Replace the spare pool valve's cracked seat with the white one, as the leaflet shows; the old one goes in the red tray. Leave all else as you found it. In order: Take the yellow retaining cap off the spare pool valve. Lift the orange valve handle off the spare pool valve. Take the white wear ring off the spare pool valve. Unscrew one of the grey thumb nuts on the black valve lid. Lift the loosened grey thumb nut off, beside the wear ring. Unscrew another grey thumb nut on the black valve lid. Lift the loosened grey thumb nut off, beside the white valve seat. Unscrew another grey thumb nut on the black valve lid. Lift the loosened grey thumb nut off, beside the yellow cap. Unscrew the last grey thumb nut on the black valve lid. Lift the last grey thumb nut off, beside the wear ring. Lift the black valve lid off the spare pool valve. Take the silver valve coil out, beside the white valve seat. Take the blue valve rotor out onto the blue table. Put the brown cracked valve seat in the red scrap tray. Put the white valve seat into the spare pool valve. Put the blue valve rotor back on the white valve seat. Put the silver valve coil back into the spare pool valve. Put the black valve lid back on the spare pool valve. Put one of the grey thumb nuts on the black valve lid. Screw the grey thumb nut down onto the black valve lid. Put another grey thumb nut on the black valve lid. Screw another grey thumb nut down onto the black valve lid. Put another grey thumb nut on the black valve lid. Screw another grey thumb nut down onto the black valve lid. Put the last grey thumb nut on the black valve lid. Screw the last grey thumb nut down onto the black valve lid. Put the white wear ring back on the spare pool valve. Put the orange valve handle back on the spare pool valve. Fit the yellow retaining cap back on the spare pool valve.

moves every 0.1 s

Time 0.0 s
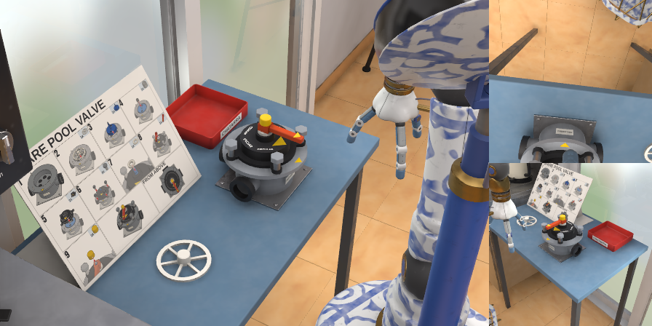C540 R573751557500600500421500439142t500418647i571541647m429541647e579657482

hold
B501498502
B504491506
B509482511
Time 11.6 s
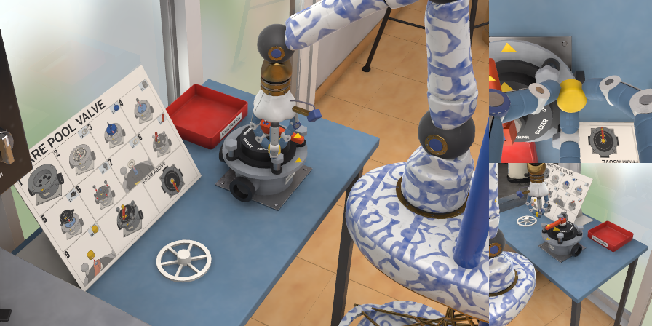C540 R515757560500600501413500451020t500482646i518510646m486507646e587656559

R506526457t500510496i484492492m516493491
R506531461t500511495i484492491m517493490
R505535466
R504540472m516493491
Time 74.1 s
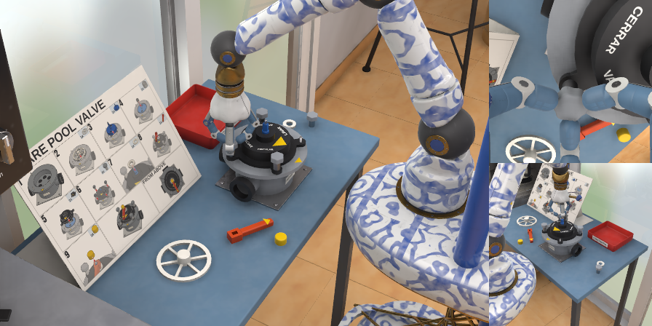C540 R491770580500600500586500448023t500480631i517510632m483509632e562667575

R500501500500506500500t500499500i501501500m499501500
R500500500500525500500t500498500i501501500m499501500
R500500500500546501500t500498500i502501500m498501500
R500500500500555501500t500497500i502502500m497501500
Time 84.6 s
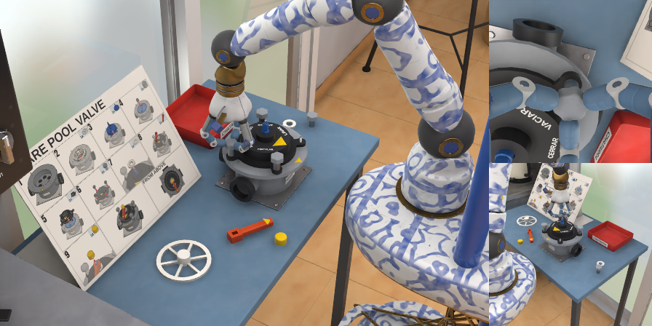C540 R491770580500600500424500565023t500480632i517510632m483509632e559666558

R500499499500442500500
R500500499500441499500
R500500499500442499500
R500500499499441499500
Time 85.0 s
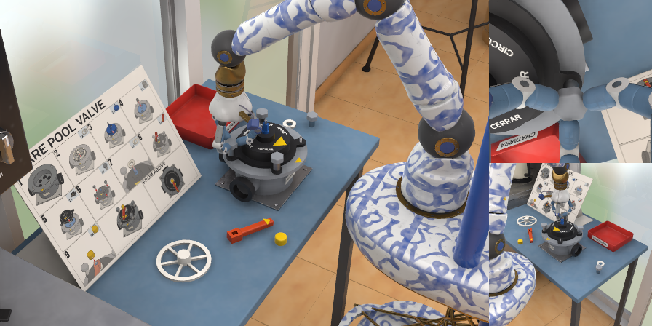C540 R491770580500600500402500482023t500480632i517510632m483509632e560666562

R500500500499441499500i491492494e501500507
R500500499500442500500
R500500499500441500500
R501500500500441500500
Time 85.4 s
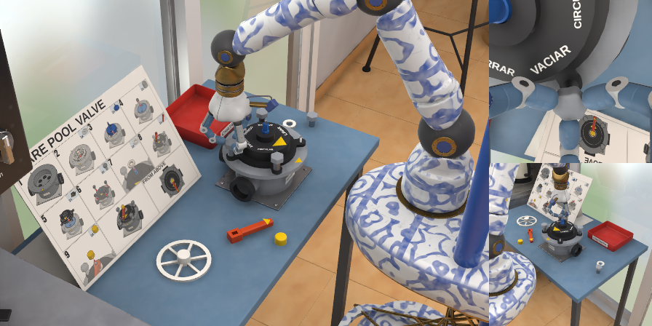C540 R491770580500600500451500413023t500480632i517510632m483509632e560666566

R501500500500441500500
R501500500500441499500
R501500500500442499500
R501500500500441500500
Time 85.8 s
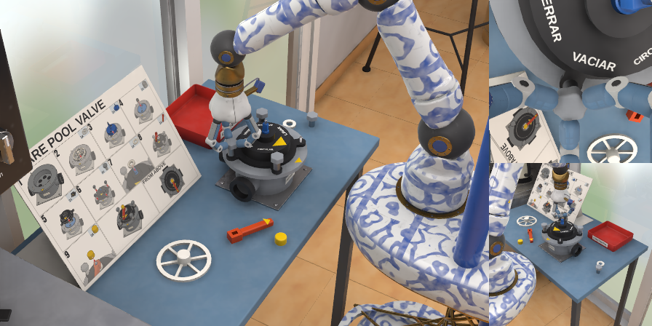C540 R491769580500600500538500407023t500480632i517509632m483509632e561666571

R501500500500440500500
R501500500500445499500
R500500500499466499500
R500500500499488500500
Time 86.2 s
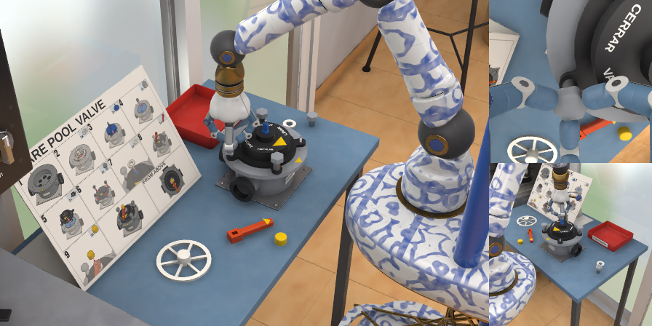C540 R491769580500600500586500448023t500480632i517509632m483509632e562667575

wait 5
R501501501
hold
hold
R500500500
hold
hold
hold
Rt500504498i494496496m506497497
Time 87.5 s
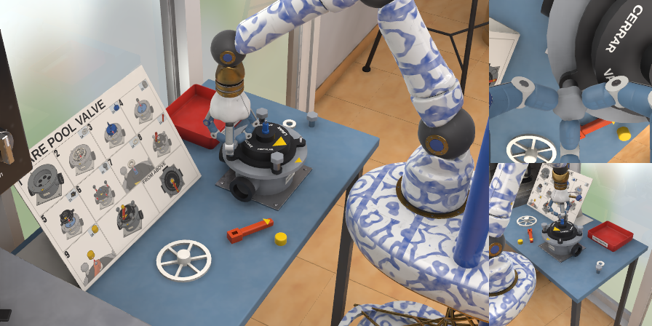C540 R491769580500600500585500448023t500480632i518509632m484509631e562667575

R500501500500501500500t500501500i499499500m501499500
Rt500499500i501500500m499500500
R500501500500505500500t500498500i501501500m499501500
R500501501500526500500t500498500i501501500m498501500
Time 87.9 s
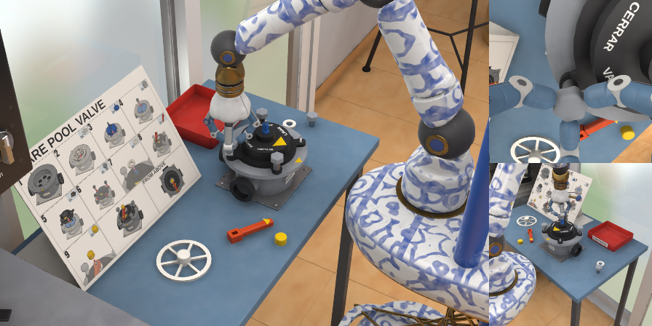C540 R491770580500600500580500440027t500478632i519510633m482510632e562667575

R500501500500547500500t500497500i502501500m498501500
R500500500501556500500t500497500i502501500m497501500
R500499500501559500500t500498500i502501500
R500499500500558501500i502501500m498502500
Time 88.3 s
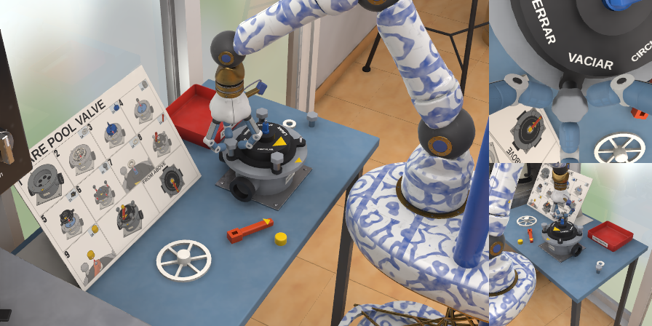C540 R491770580500600500509500400032t500475632i521511633m479511632e561666571

R500499500500558501500i501501500
R501500500500558500500t500500501
R500500500500558500500i500501500
R500500500500558500500
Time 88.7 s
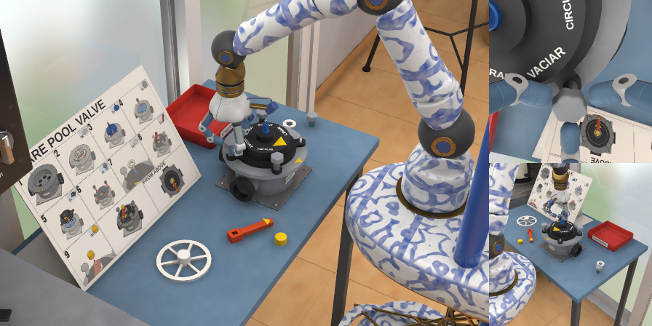C540 R491770580500600500429500430034t500475633i522512633m478512632e561666566

R500499500500558500500
R500499500500558500500
R500500500500558500500t500499500
R500500500500558500500
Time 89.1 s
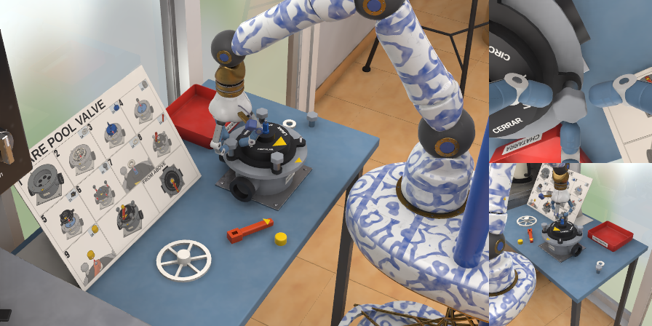C540 R491770580500600500401500511034t500475633i522513633m478512632e559666563

R500500500500559500500
R500500500500558500500e497501486
R500500500501558500500
R500499499501558500500
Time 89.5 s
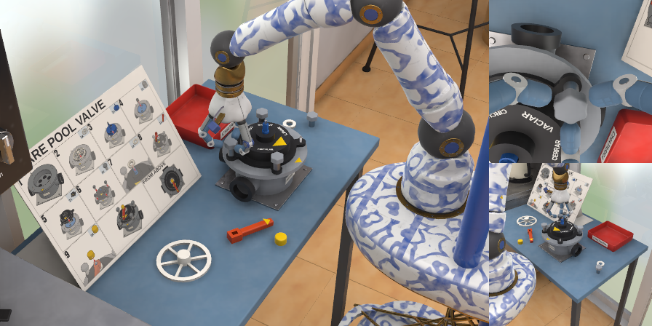C540 R491770580501600500445500583035t500474633i522513633m478512632e558667557

R500499500500559501500
R500500501500559501500
R500500500500558500500
R500500500500558500500
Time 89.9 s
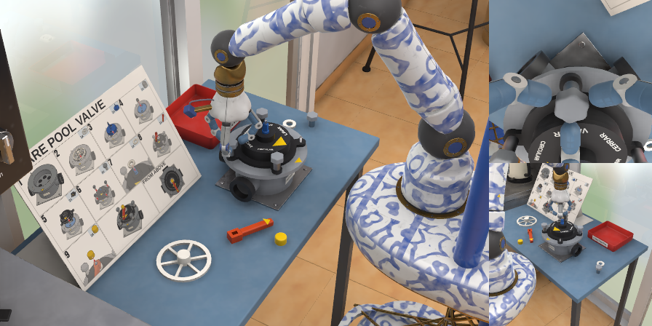C540 R491770580500600500530500595035t500474633i522513633m478512632e557667553

R500500500500559500500
R501499500500559500500
R500499500501555500500t500503500i497499500m502499501
R500500500501534500500t500505500i496497500m504498501
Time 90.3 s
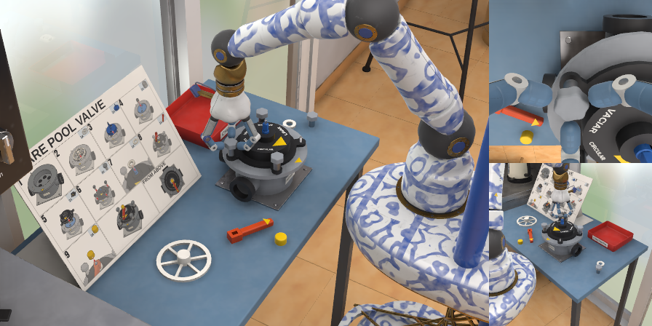C540 R491770580500600500590500543032t500476633i521512633m479512633e555669547

R500500500500513500500t500505500i496497500m504498500
Rt500504500i496497500m505497500
R500500500500495500500t500503500i500500499m505497500
R500500499500475500500t500500499i497499498m502499498
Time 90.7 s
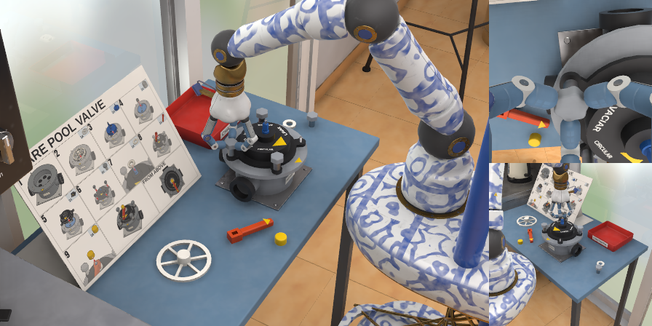C540 R491770580500600500589500546025t500480633i519511633m483510634e555669547

R500500500500453500500t500503497i493496495m506497495
R500500501500443500500t500505496i489493493m509495493
R500500500500441500500t500506496i489492493m511495493
R500499500500441500500
